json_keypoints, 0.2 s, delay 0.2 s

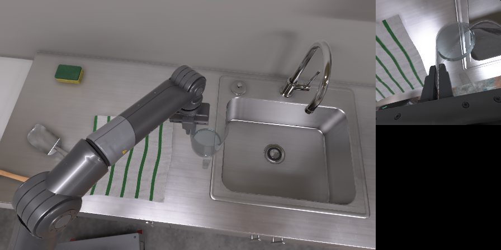R 466 -520 170, -15 -3 -99, -24 -97 6, 5. Camera 118 -463 995, 41 -6 -91, -12 -99 1
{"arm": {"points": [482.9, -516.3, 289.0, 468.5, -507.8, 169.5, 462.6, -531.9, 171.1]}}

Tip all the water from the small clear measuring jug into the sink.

{"arm": {"points": [417.7, -593.2, 288.7, 395.3, -589.8, 170.4, 393.5, -609.7, 171.9]}}
